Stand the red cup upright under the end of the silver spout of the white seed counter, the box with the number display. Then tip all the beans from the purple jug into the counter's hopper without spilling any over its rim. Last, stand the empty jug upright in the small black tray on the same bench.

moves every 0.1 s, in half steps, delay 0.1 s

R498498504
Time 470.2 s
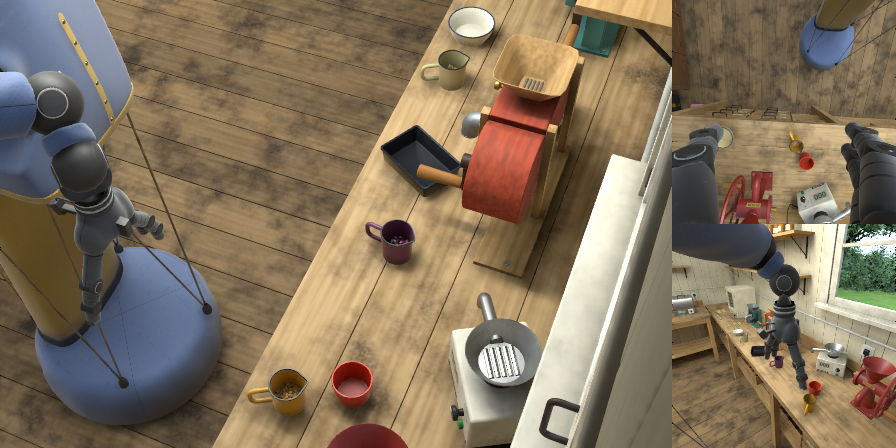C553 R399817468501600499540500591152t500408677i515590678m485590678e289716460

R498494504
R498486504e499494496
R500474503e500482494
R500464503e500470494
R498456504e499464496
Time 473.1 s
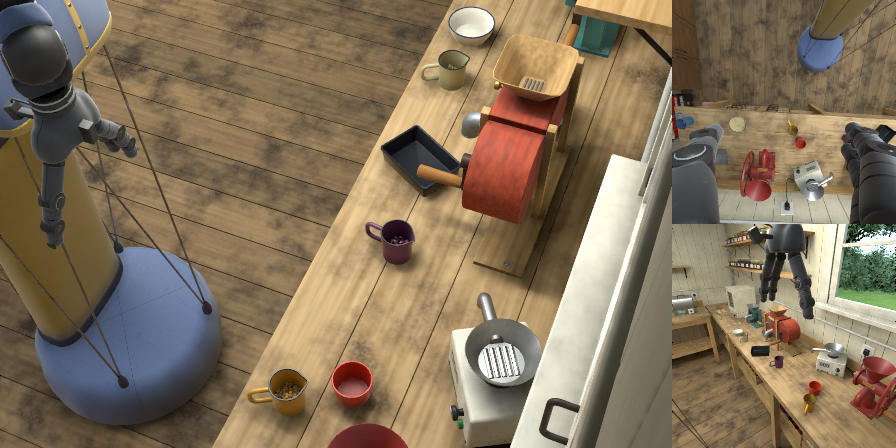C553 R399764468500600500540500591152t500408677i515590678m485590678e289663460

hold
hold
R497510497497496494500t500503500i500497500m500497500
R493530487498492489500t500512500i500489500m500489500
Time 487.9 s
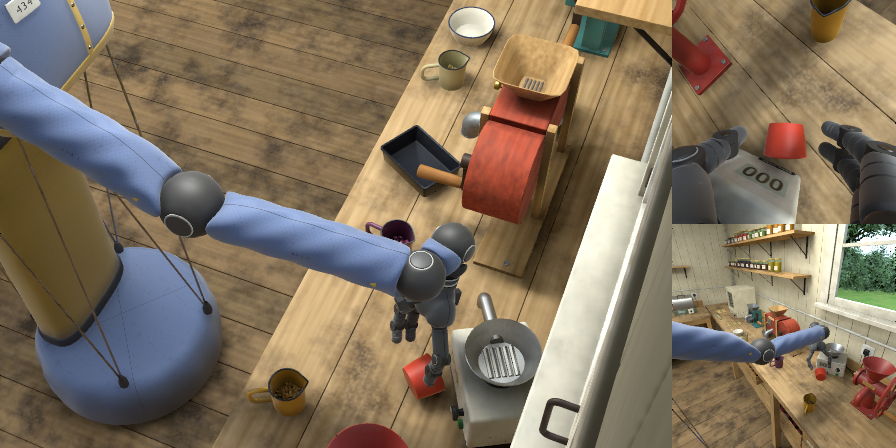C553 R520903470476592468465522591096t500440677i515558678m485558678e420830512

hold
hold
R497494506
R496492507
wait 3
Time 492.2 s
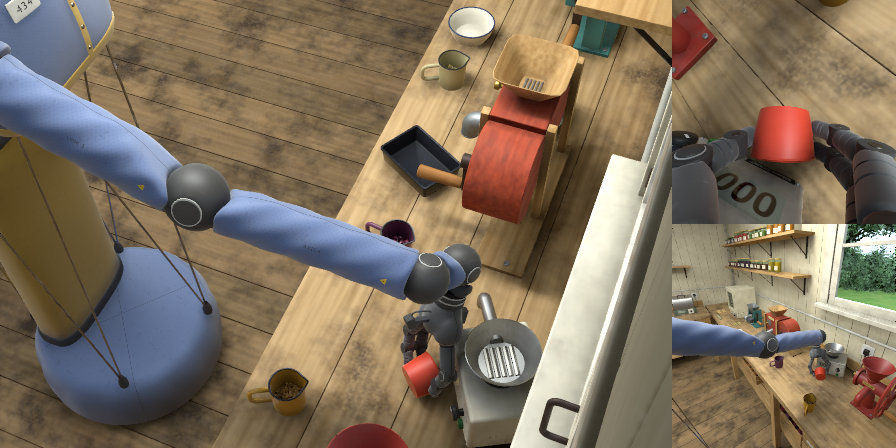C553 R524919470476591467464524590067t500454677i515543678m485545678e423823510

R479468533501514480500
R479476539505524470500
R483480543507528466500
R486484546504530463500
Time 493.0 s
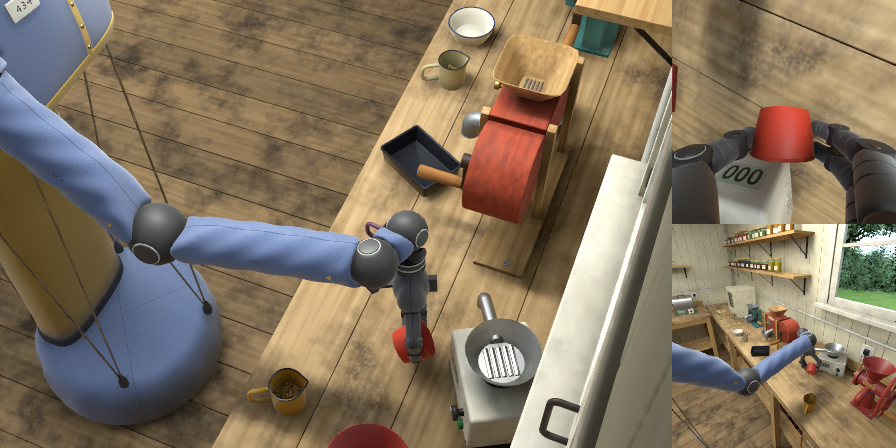C553 R520911485507595471509529595067t500454677i515543678m485545678e399859517

R503498547500532462500
R507500546498530463500
R513502543497528462500
R518502540496530460500
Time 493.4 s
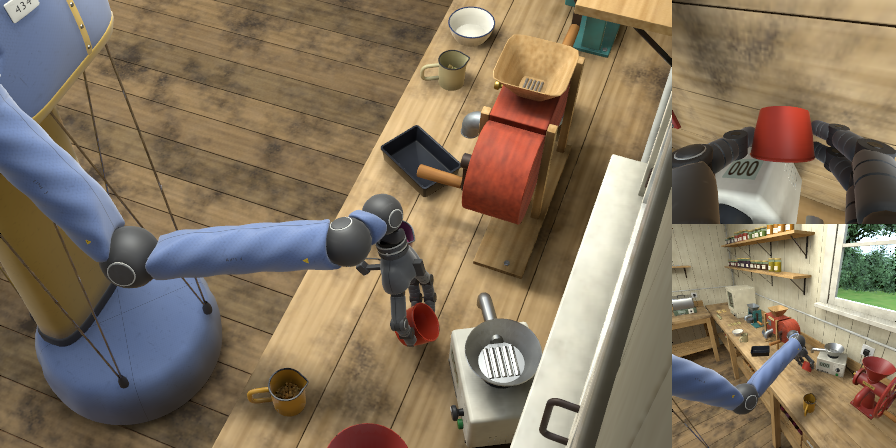C553 R522911495527589464541523588067t500454677i515543678m485545678e382867506

R524504538494530459500
R529504534493528460500
R532506525491524461500
R536508521489524461500
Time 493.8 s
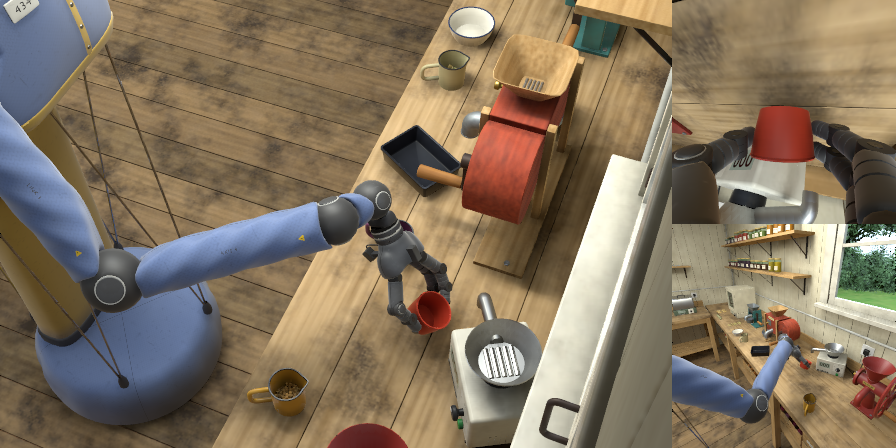C553 R529912502542576451564514576067t500454677i515543678m485545678e382858490

R539508513486526461500e551432466
R538508506484524463500e563434491
R535510500481522465500
R530508494481518471500
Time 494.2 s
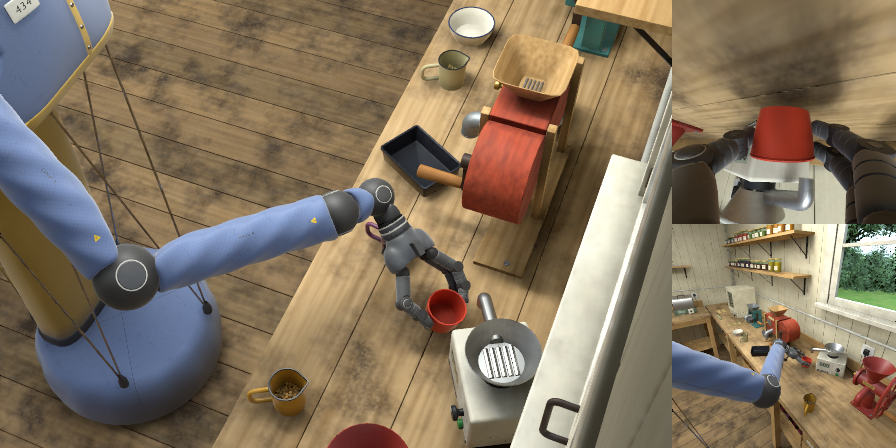C553 R537914502549557434579503562067t500454677i515543678m485545678e394843486

R523508498487514480500
R513504502492508488500
hold
R499496501499500499500
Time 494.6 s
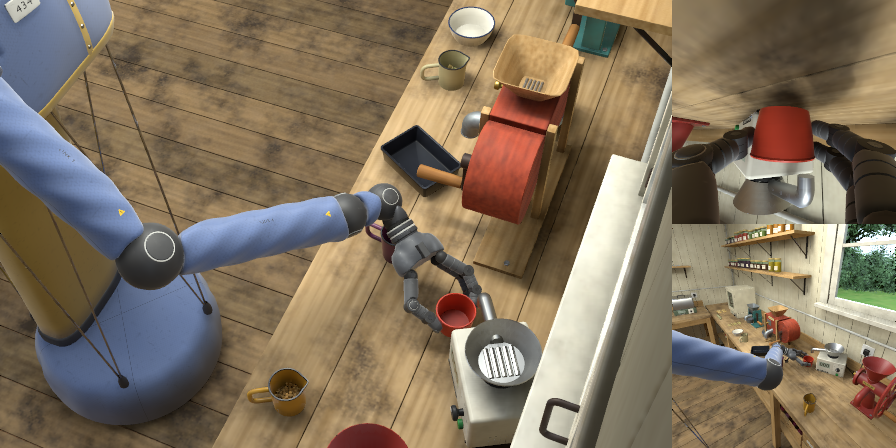C553 R541916501550547427583499556067t500454677i515543678m485545678e402838491

hold
hold
hold
hold
R501498501
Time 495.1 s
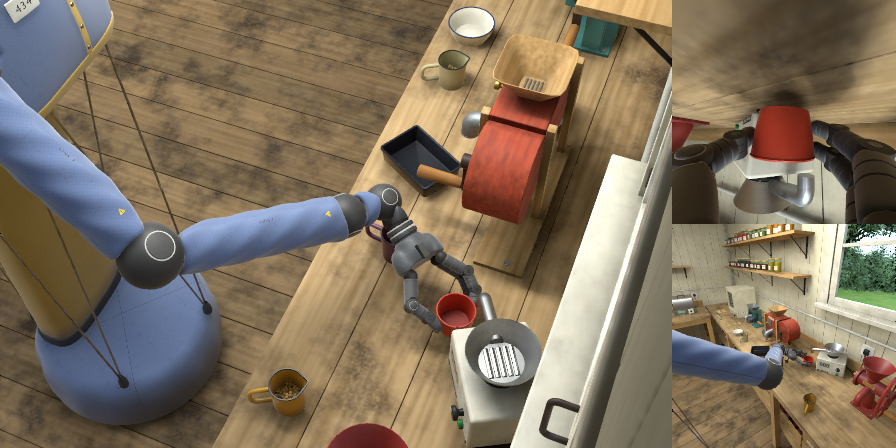C553 R541916502550547427583499556067t500454677i515543678m485545678e402838491

hold
hold
R501498501
R508500500
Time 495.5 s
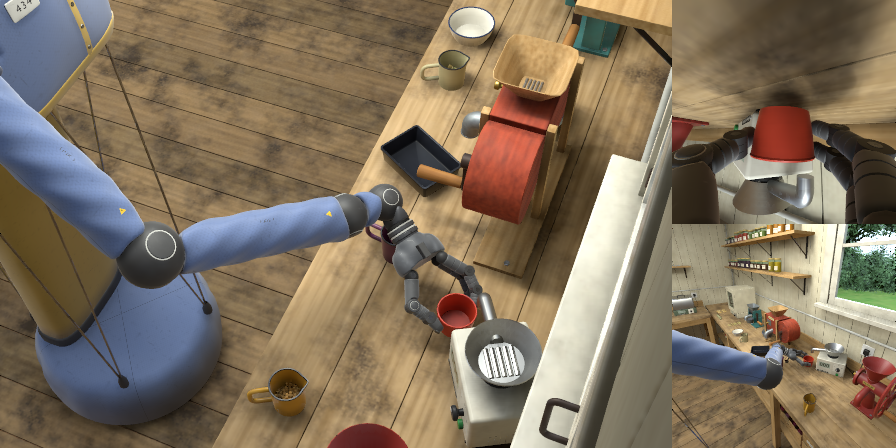C553 R541916501550547427583499556067t500454677i515543678m485545678e402838491

R520502501
R535504500501500499500
R547508500
R544514500501500499500
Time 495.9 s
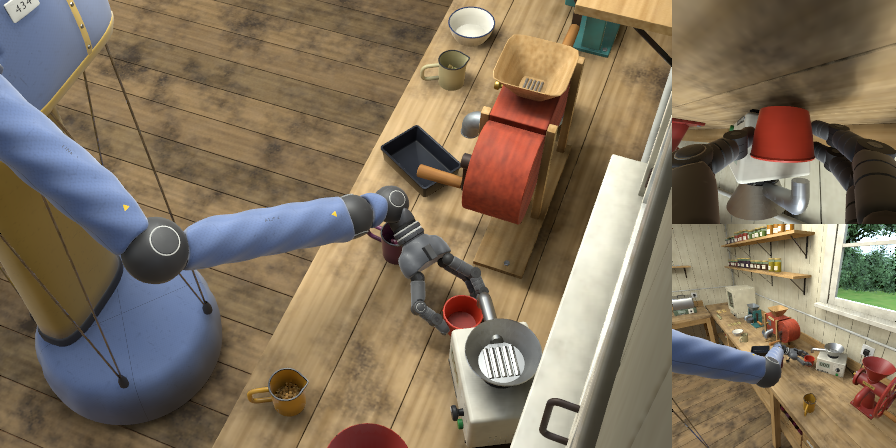C553 R547917501550547427583498556067t500454677i515543678m485545678e406839497

R535516503
R518516502
R507512502
R501506501
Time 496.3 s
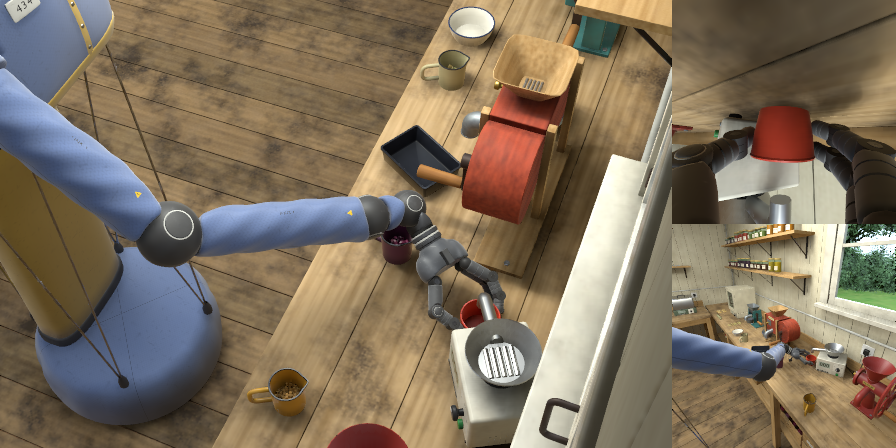C553 R554922500550548428583498556067t500454677i515543678m485545678e409840504

R500502503
hold
hold
R500498503500500500500
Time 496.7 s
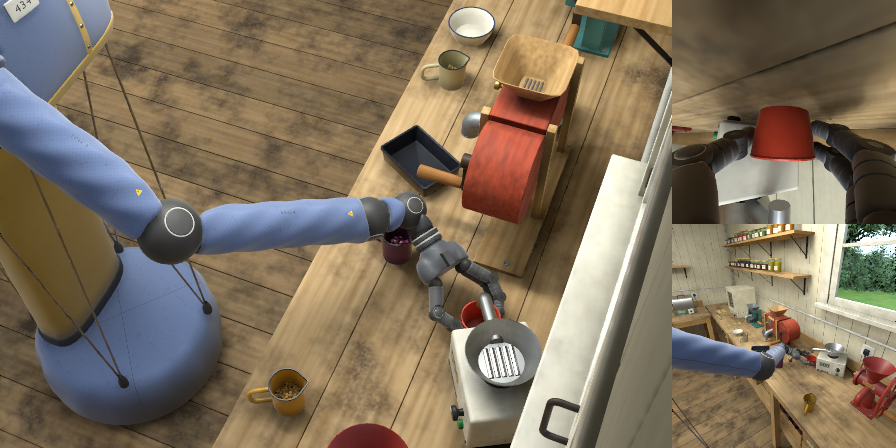C553 R554922500550547427583498556067t500454677i515543678m485545678e409840504

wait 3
Rt500512498i500491498m500491499
Rt500505500i500496500m500496500
Rt500499500i500501500m500501500
Rt500498500i500502500m500502500
Rt500497500i500503500m500503500
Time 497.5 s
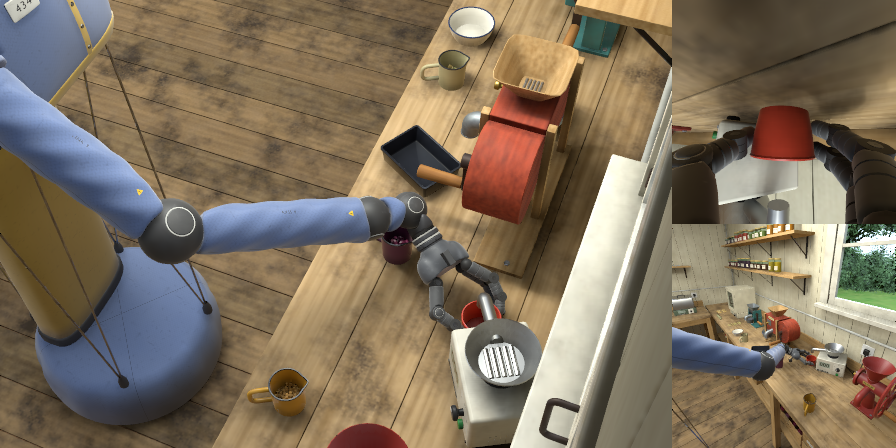C553 R554922500550547427583498556070t500453677i515544679m485546678e409840504

Rt500496500i500504500m500504500
Rt500493500i500509500m500507500
hold
hold
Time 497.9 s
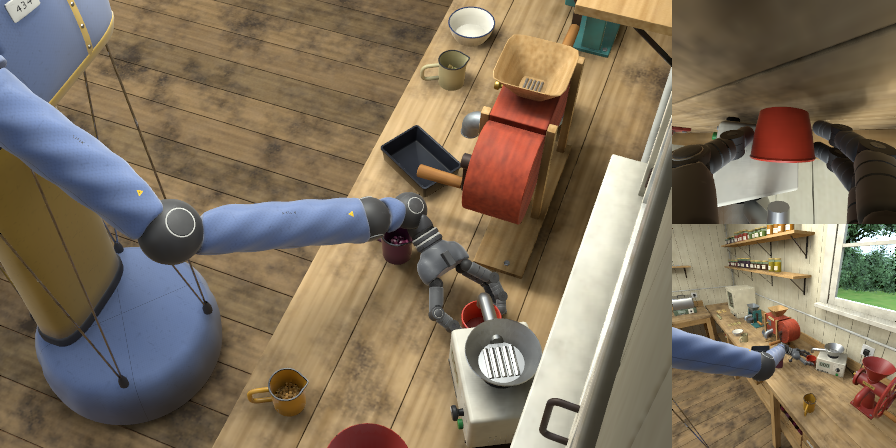C553 R554922500550547428583498556081t500447677i515550679m485551678e409840504

Rt500499500
hold
hold
R492486512t500494500i500506500m500506500
R486474524t500493500i500507500m500507500
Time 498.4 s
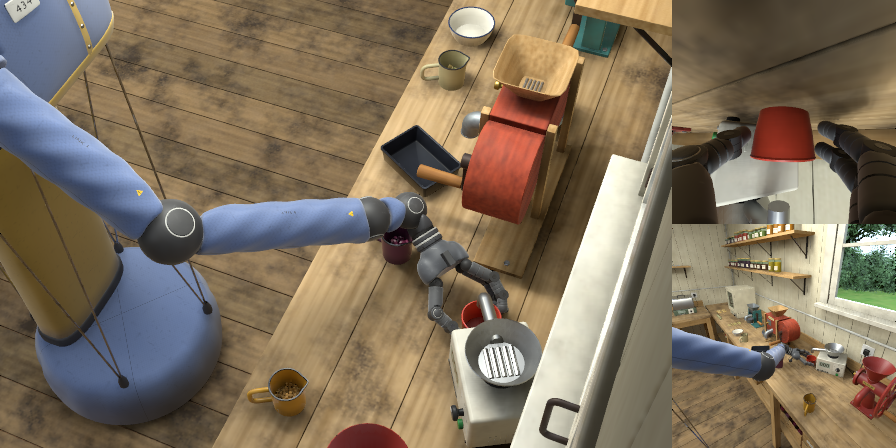C553 R554922500550547428583498556086t500445677i515554679m485553678e409840504

R479456530
R473442530
R465424530
R457414530500498500500
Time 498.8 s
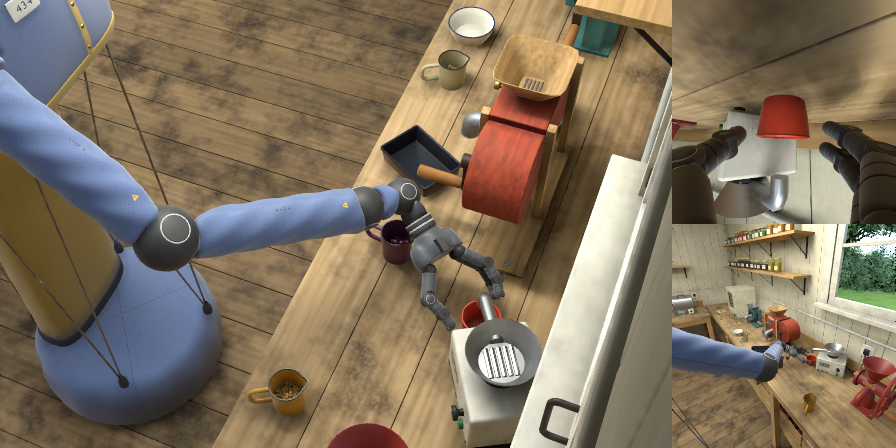C553 R549912506550548428583498556099t500439677i515560679m485560678e407837496

R446430536503486503500
R438456547507474507500
R433476551510468510500
R434478553511464512500
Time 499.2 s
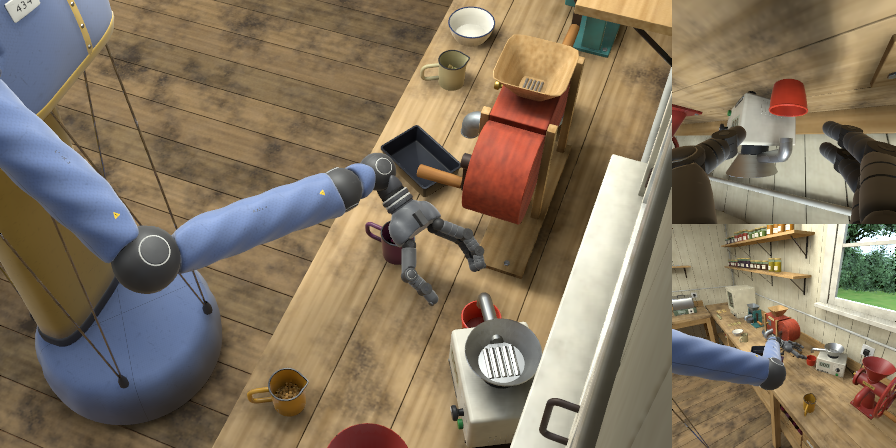C553 R538900515557552437575498566099t500438677i515560679m485560678e396837481

R433482554509462513500
R434482556508462512500
R434482556507464513500
R434480556507464513500
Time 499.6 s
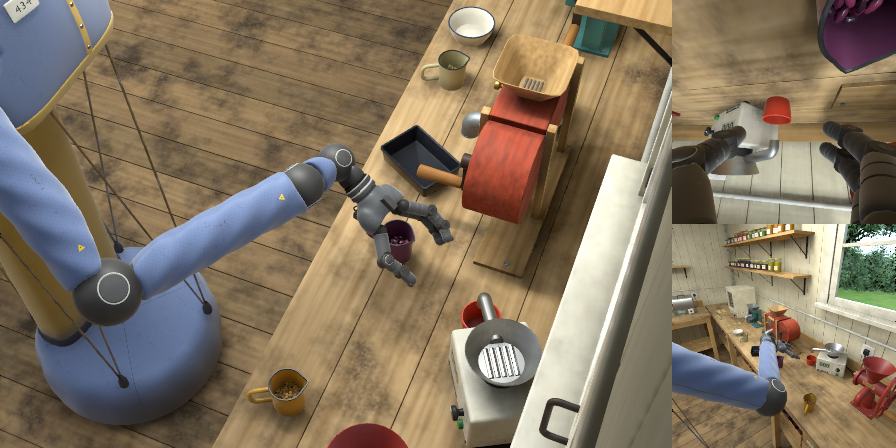C553 R525897527567561457555499584099t500438677i515560679m485560678e378848474

R434480556507462513500
R436480554505462514500
R437482553504464516500e430590563
R437484553502464514500e443588583
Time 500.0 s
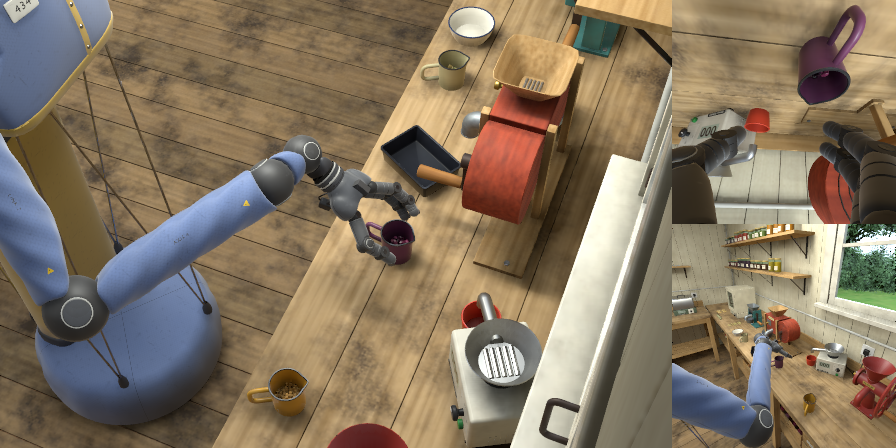C553 R511893538569570479530499595099t500438677i515560679m485560678e361866483

R443484550502466514500e460582600
R447490546501470513500e476572610
R460494540500482508500
R471502533
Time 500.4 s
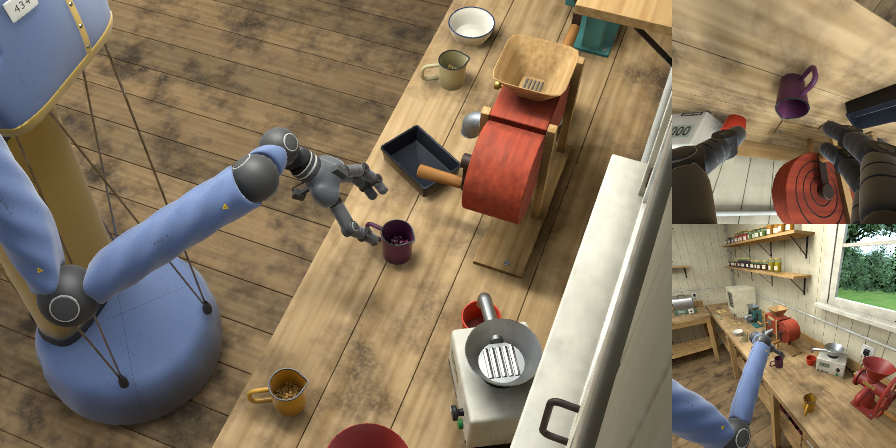C553 R499891549565576496507500600099t500438677i515560679m485560678e354880501

R485500519
hold
hold
hold
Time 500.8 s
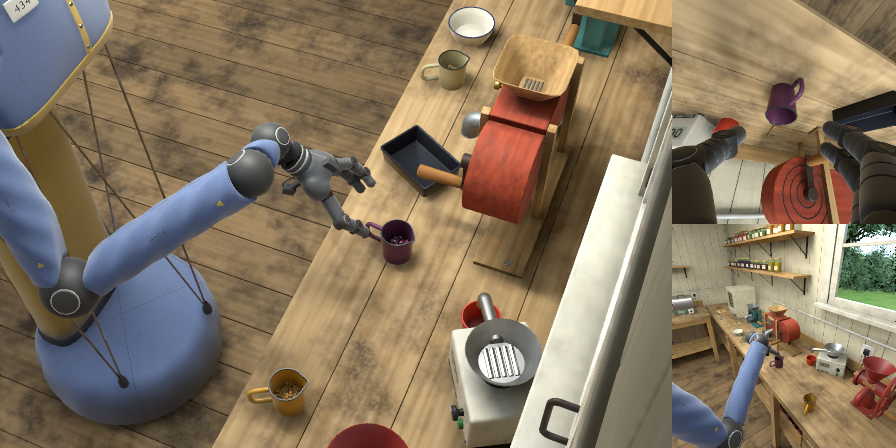C553 R497891552565576496506500600099t500438677i515560679m485560678e353881503

hold
hold
R498498504
hold
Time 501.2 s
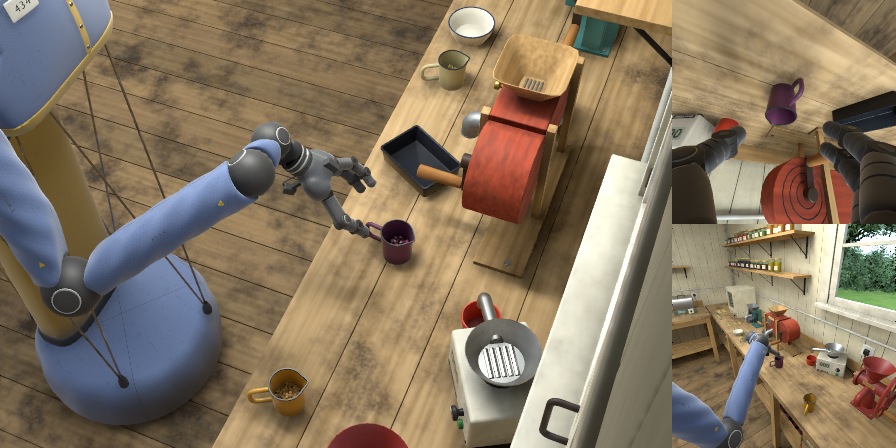C553 R497891552564576496506500600099t500438677i515560679m485560678e354881503

hold
hold
R507508502t500507500i500493500m500491500
R517520501i500489500m500490500
R530536497500502500500m500495500
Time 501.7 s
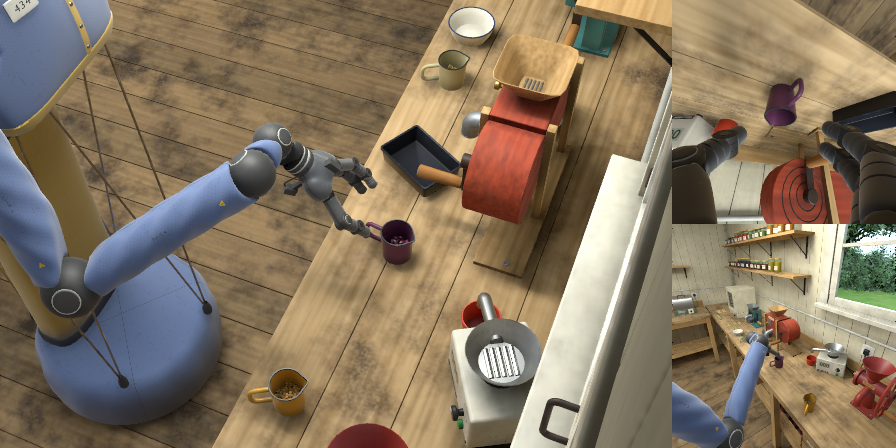C553 R498893552564576496507500600092t500442677i515557679m485556678e354881502

R540546499500502500500t500501500i500496500m500496500
R545558496500502500500i500498500
R547560497t500501500
R540556499t500504500
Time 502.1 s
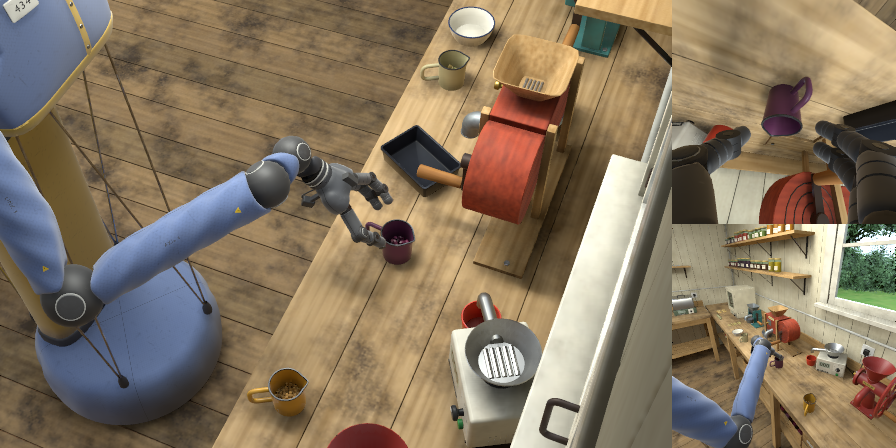C553 R507904550564577495508500600084t500444677i515550679m485551678e358875494

R530544500t500502500i500499499m500498500
R520530501t500505500i500495499m500495500
R513520502t500502500i500499500m500499500
R506510503i500501500m500501500
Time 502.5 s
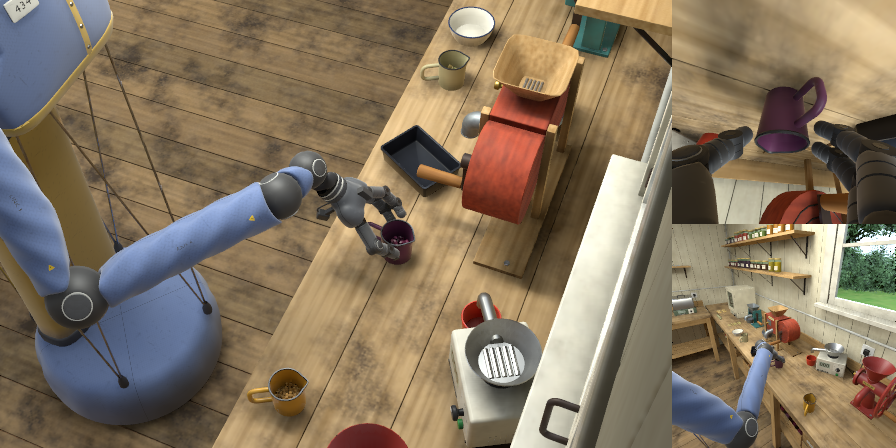C553 R513914550564577495508500600076t500449677i515547678m485547678e362871491

hold
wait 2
Rt500504500i500496500m500496500
Rt500505500i500495500m500495500
Rt500505500i500495500m500495500
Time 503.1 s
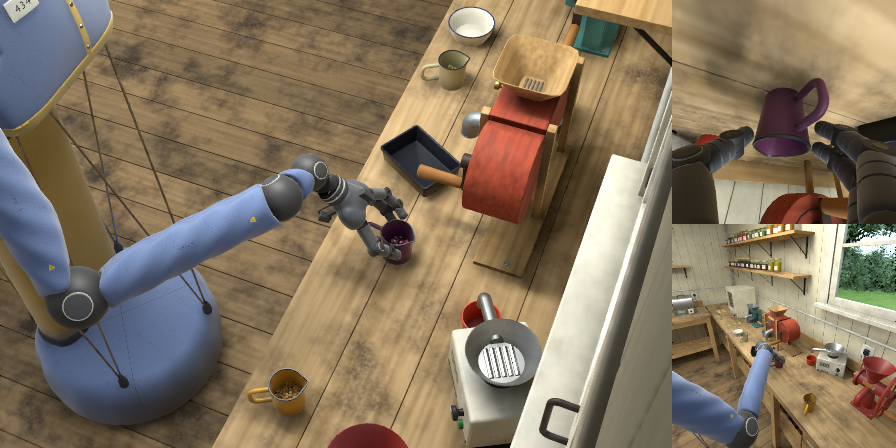C553 R513914550564577495508500600075t500451677i515548678m485548678e362871490

Rt500505500i500495500m500495500
Rt500501500i500495500m500495500
Rt500499500i500495500m500495500
Ri500495500m500495500
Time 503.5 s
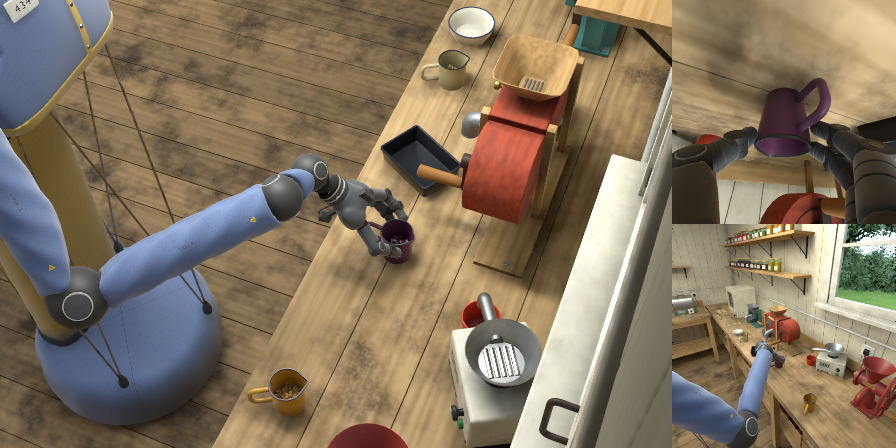C553 R514914550564577495508500600065t500454677i515542678m485542678e362871490

Ri500495500m500501500
Ri500495500m500501500
Ri500499500m500499500
Rt500509499i500495499m500493499
Rt500518497i500489498m500486498
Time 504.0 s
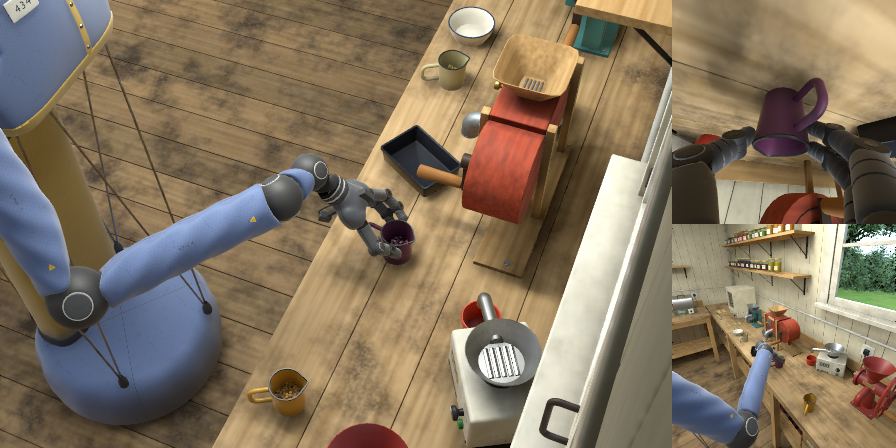C553 R514914550564577495508500600063t500453677i515537678m485540678e362871490

R500494500t500524495i500484496m500483496
R504482496i500483496
R510466488500502500500t500523495i500481496m500482496
R522450471501504501500
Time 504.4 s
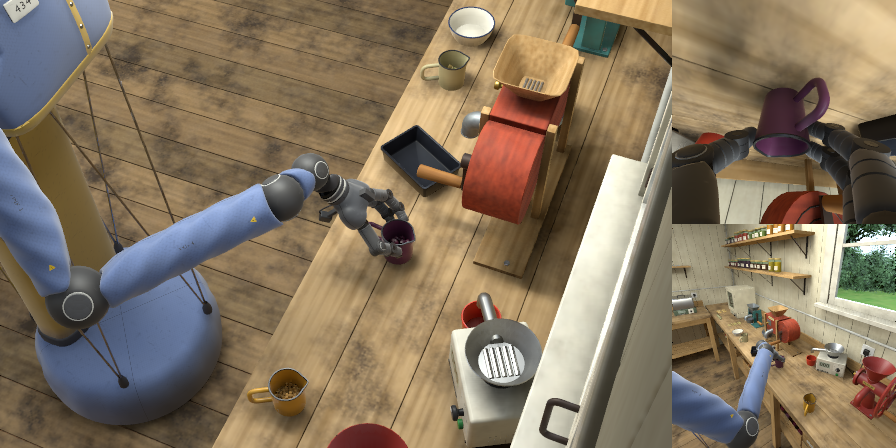C553 R515911548564577495509500600059t500456676i515537678m485538678e362871491

R533440459503508506500
R537442455509518513500e555500556
R537452460515530519500e570506590
R538456459518538519500e579510617
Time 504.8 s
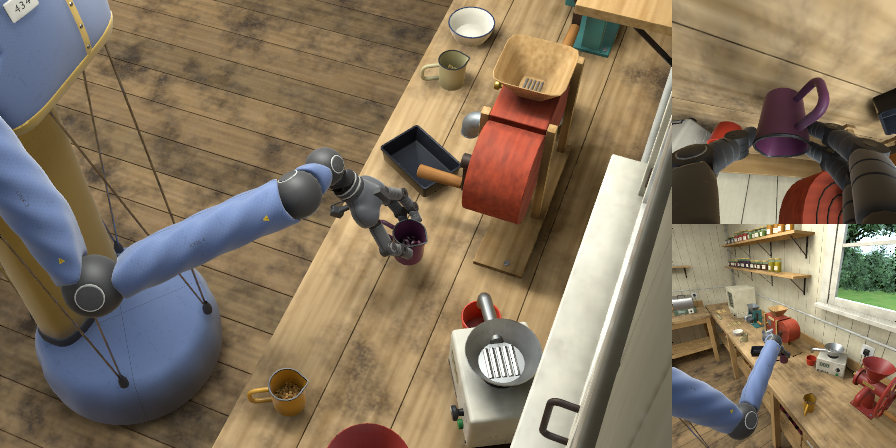C553 R522900538558581493521494598059t500456676i515537678m485538678e372871502

R537458457518540519500
R538456453519544518500
R541454450521548516500e589474619
R541458450521550513500e577464592
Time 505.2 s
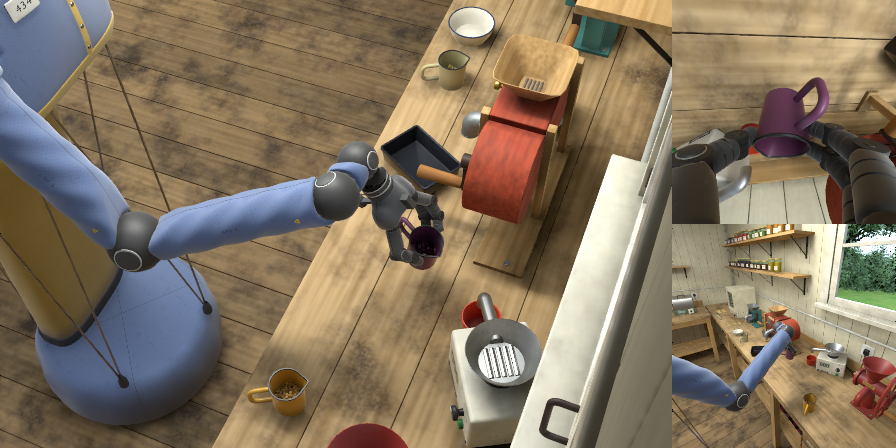C553 R529893528545589491550483585059t500456676i515537678m485538678e389870529

R541458450518552511500e566456550
R541456448518554508500e559452511
R541456448515554505500
R541454448515554502500
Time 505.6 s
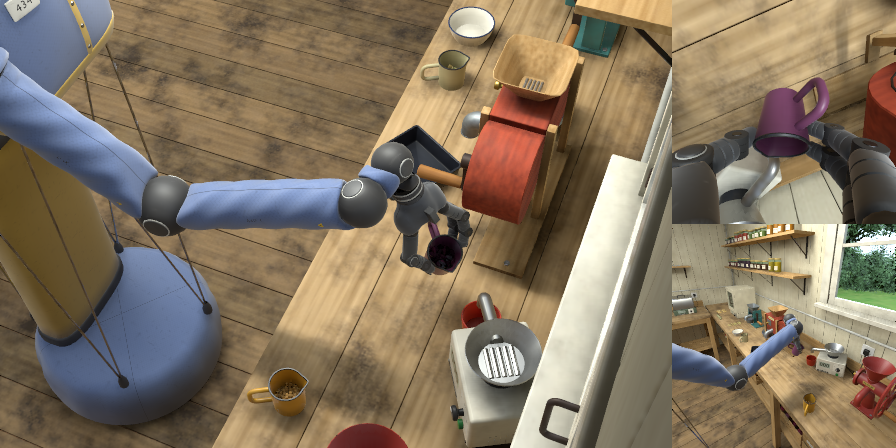C553 R538886516536593490578476557059t500456676i515537678m485538678e402862537

R543452449516554499500
R543452452517554498500
R543450452516554496500
R541450450514554495500
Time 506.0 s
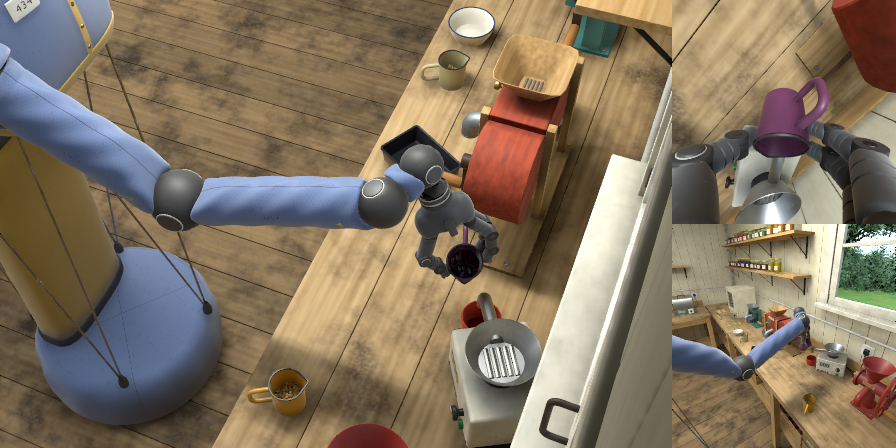C553 R547877505531594489594471520059t500456676i515537678m485538678e410852532

R540452449514554492500
R539454445513554491500
R535460443512554489500
R533464439512554486500
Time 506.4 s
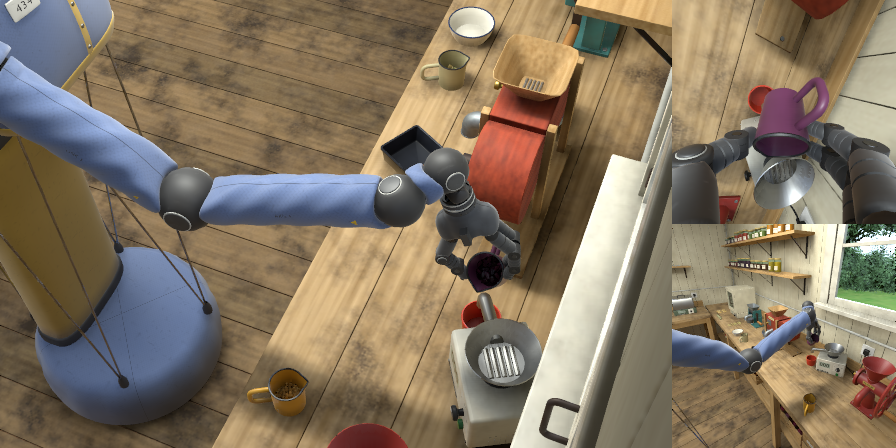C553 R554869495531594487593467485059t500456676i515537678m485538678e414845527

R532468437513554485500
R532470435512554483500
R532470435509552481500
R529474435509550478500
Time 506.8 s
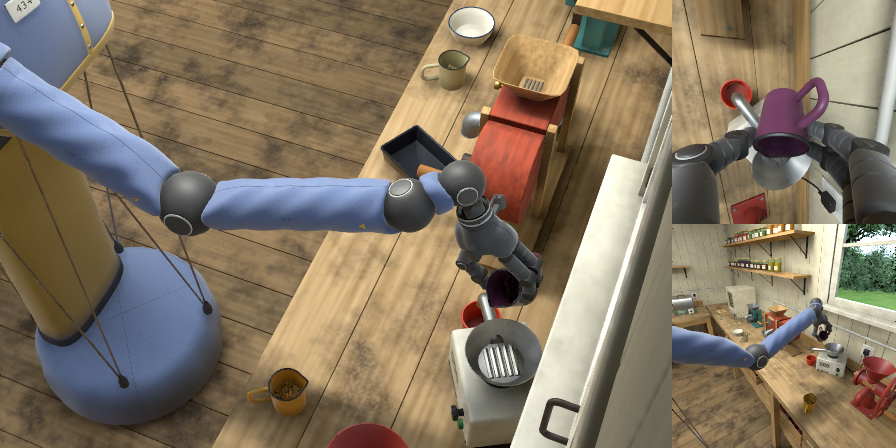C553 R563863479535592482573461444059t500456676i515537678m485538678e417837517

R528476433509550475500
R528478436508548473500
R523482440504542475500
R520486451504536477500
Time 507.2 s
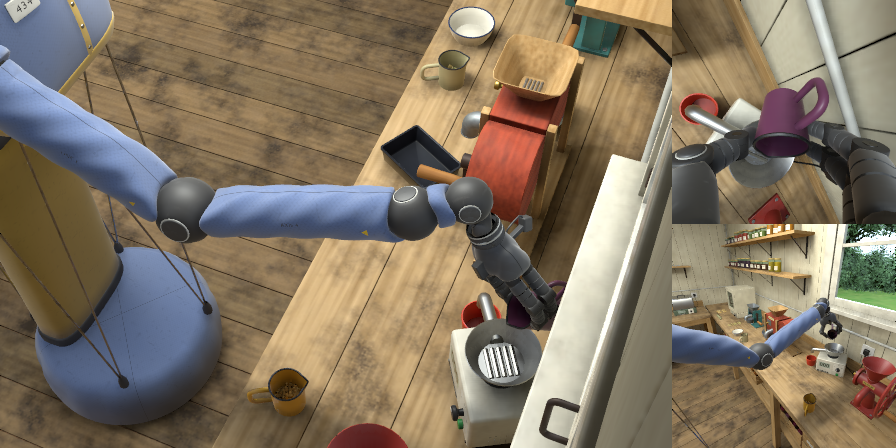C553 R569860465543586474543455422059t500456676i515537678m485538678e417834511

R514492468501524483500
R506496480499514487500
R500496492499508493500
hold
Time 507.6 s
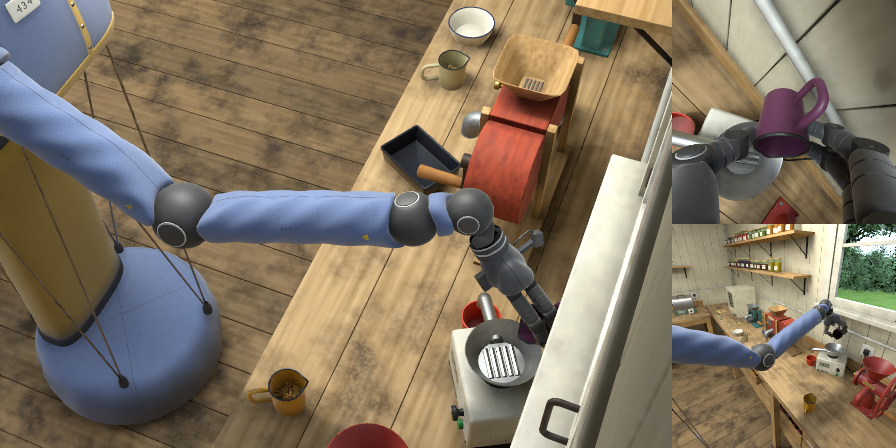C553 R571859459547583469529453417059t500456676i515537678m485538678e416834509

R498494504499500499500
R498496504
hold
hold
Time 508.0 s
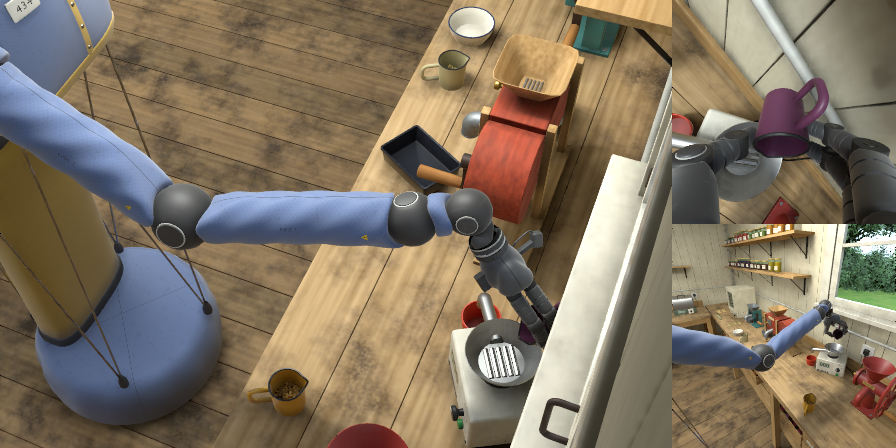C553 R571859459547583469529452417059t500456676i515537678m485538678e415834509

R496500504500502494500
R493508504500506489500e483520494
R486518505501508480500e466544493
R483522505501508472500e452560496
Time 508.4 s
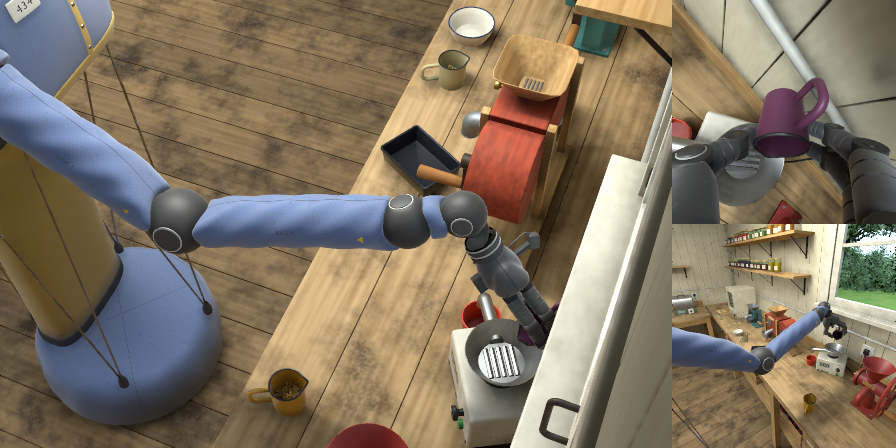C553 R570861460552579467522451416059t500456676i515537678m485538678e411840508

R481526504501508466500e443570501
R486526502500506462500
R486522502500504462500
R486514502500502462500
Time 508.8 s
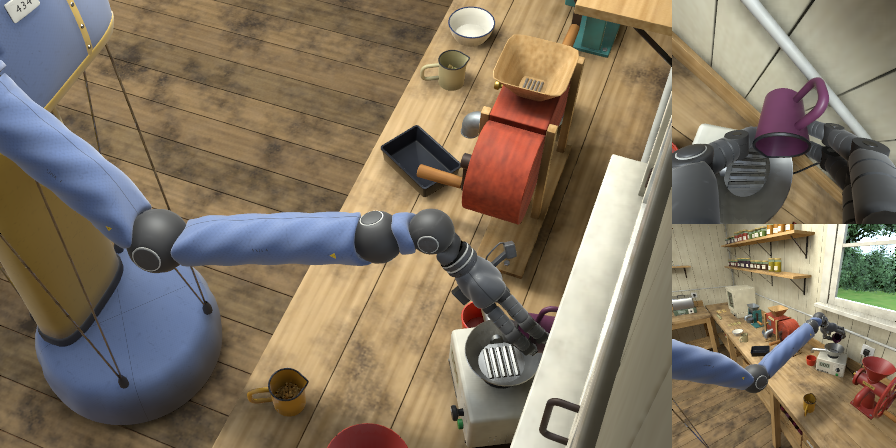C553 R567867459568564465505448415059t500456676i515537678m485538678e398855509

R486506502498500463500
R484504504498498466500
R486500505500496470500
R487500504500496473500
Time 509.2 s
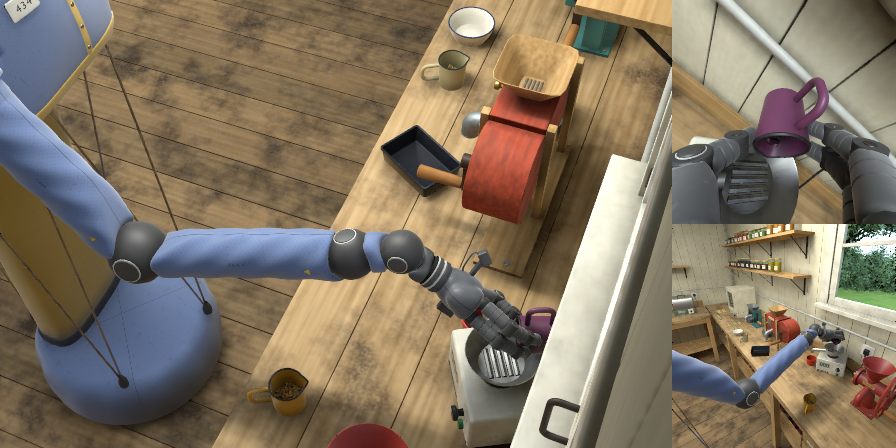C553 R565868459582546465493447415059t500456676i515537678m485538678e387866512

R490500504501496475500
R490498504501496475500e472522502
R490500504499496476500
R489500502499496476500
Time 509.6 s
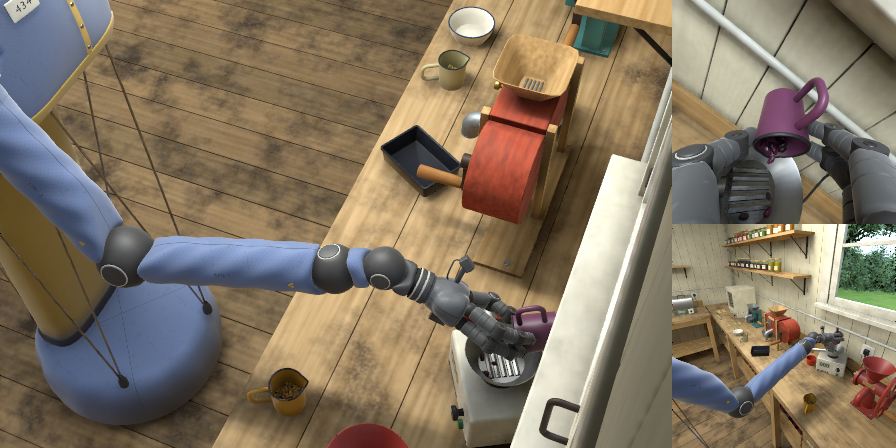C553 R563868460589533467487449415059t500456676i515537678m485538678e381870513

R489498502501494477500
R489496502501494477500
R489498502501494477500
R489500502501494477500
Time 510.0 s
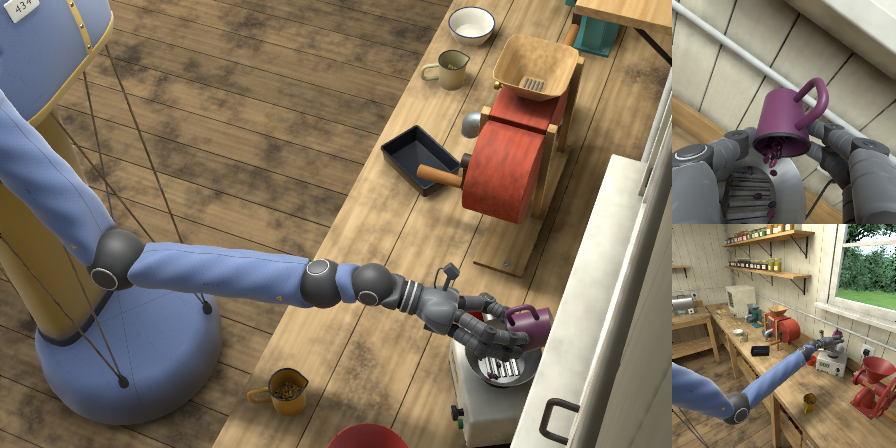C553 R561868460594516471482452414059t500456676i515537678m485538678e375875515

R491498503501494477500
R491498503501494477500
R491496503502494482500
R493498501502494485500
